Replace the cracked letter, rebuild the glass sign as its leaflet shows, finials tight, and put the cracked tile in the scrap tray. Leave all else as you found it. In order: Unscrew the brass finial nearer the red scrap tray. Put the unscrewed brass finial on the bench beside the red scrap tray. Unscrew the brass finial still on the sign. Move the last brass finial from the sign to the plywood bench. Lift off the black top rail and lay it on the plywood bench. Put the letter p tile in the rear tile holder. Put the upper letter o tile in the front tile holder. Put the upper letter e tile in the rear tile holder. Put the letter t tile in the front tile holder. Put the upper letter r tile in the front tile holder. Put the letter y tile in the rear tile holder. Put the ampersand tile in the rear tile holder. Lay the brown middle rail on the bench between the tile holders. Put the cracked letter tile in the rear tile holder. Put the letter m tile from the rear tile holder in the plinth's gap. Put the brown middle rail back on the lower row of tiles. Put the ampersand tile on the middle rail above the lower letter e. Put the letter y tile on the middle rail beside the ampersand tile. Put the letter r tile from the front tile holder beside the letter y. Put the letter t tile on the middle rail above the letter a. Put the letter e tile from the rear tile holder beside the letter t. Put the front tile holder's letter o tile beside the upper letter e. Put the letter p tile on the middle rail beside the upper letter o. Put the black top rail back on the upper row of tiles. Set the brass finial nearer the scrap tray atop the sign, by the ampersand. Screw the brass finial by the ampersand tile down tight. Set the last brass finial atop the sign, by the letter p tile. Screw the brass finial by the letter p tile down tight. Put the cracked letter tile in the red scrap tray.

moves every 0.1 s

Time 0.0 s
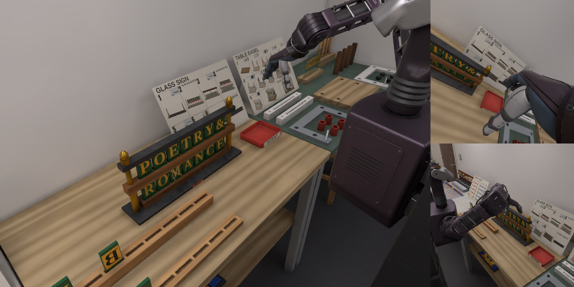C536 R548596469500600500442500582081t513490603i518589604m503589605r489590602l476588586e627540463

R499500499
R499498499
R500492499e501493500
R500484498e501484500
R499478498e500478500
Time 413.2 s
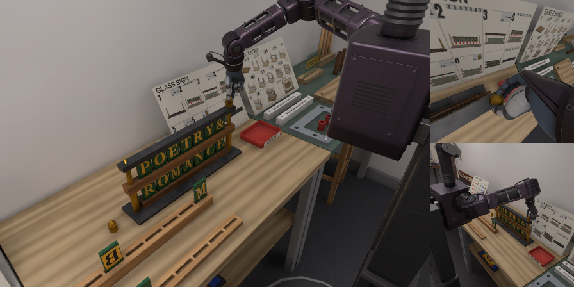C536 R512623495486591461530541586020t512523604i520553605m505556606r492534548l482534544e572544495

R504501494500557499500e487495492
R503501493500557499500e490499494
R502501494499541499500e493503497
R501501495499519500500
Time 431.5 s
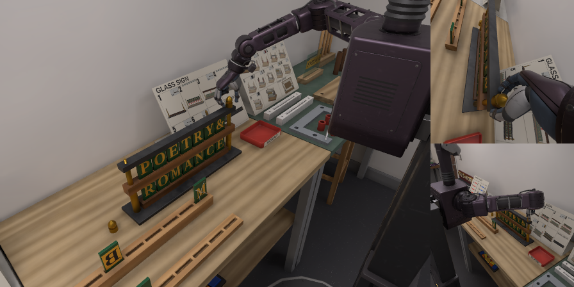C536 R512626494519598505406520474037t513514605i520564605m505565606r492533555l482533550e587554502

R501503499494448510500
R501504499492446510500
R501503499491447509500
R501502498494465506500
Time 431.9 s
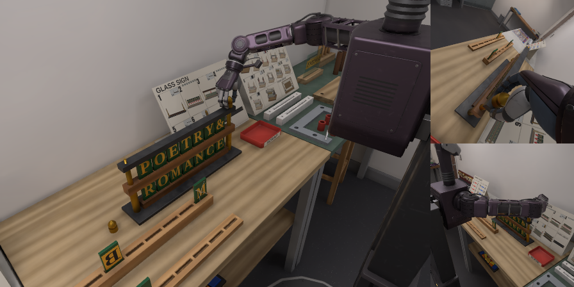C536 R512627494502600502447503415037t513514605i520564605m505565606r492533555l482533550e583567500

hold
R500499498500497500500
hold
hold
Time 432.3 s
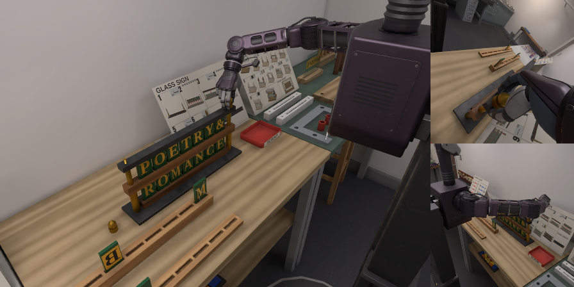C536 R512627494500600500458500409037t513514605i520564605m505565606r492533555l482533550e581568499

hold
hold
Rt500505500i500495500m500494500
hold
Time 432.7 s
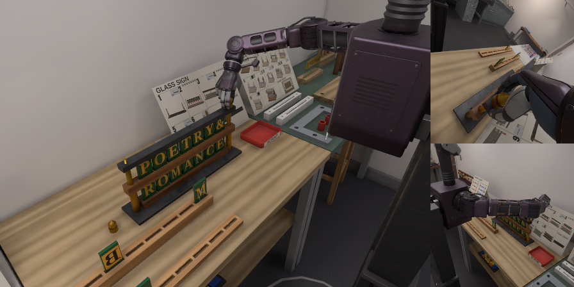C536 R512628494500600500458500409036t513515605i520563605m505563606r492533555l482533550e580568499

Rt500505500i500495500m500494500
Rt500505500i500495500m500494500
Rt500505500i500495500m500494500
Rt500503500i500495500m500494500
